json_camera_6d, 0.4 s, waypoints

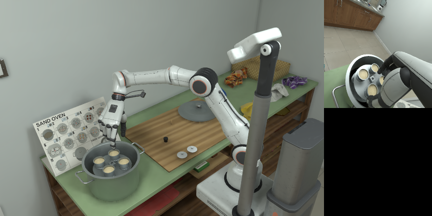R -211 154 1454, 1 86 51, -32 49 -81, 55, tips 21 12 177, 21 115 178, 9 62 105, -14 57 94, -31 56 85. Base. Camera 1110, -2 -86 -51
{"arm": {"position": [-0.211, 0.154, 1.454], "rotation": [0.947, 0.158, -0.279, -0.321, 0.490, -0.811], "gripper": 0.055, "thumb": [0.021, 0.012, 0.177], "index": [0.021, 0.115, 0.178], "middle": [0.009, 0.062, 0.105], "ring": [-0.014, 0.057, 0.094], "little": [-0.031, 0.056, 0.085]}, "base": [0.000, 0.000, 0.000]}

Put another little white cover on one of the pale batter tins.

{"arm": {"position": [-0.122, 0.140, 1.494], "rotation": [0.875, 0.238, -0.421, -0.483, 0.459, -0.746], "gripper": 0.032, "thumb": [0.022, 0.027, 0.163], "index": [0.024, 0.096, 0.156], "middle": [0.009, 0.062, 0.105], "ring": [-0.014, 0.057, 0.094], "little": [-0.030, 0.056, 0.084]}, "base": [0.000, 0.000, 0.000]}
